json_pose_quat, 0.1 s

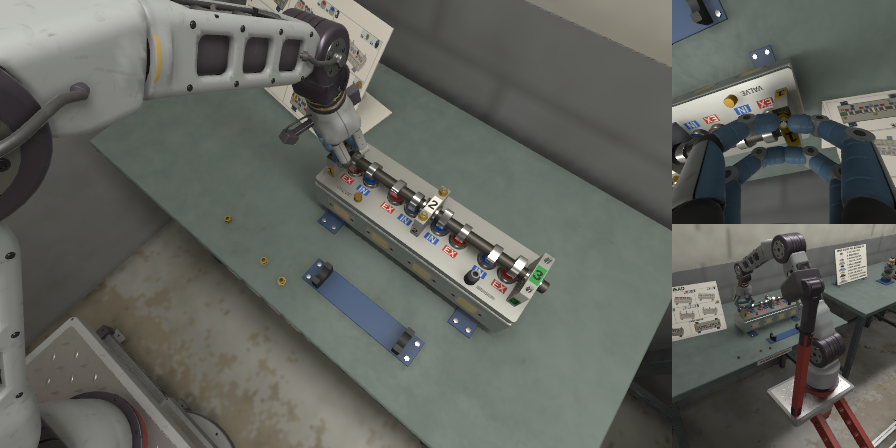R 888 24 1058, 19 -6 -98, 28 96 0, 8, tips 20 -12 130, 18 12 130, -18 5 129, -18 -4 129. Base. Camera 558 -249 1639, 32 28 -91, 65 -76 -1
{"arm": {"position": [0.888, 0.024, 1.058], "rotation": [0.100, 0.143, 0.985, -0.014], "gripper": 0.008, "thumb": [0.020, -0.012, 0.130], "index": [0.018, 0.012, 0.130], "middle": [-0.018, 0.005, 0.129], "ring": [-0.018, -0.004, 0.129]}, "base": [0.000, 0.000, 0.000]}

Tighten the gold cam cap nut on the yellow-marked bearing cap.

{"arm": {"position": [0.883, 0.016, 1.056], "rotation": [0.094, 0.365, 0.926, -0.036], "gripper": 0.000, "thumb": [0.018, 0.009, 0.113], "index": [0.018, -0.022, 0.103], "middle": [-0.018, -0.024, 0.103], "ring": [-0.018, 0.024, 0.102]}}
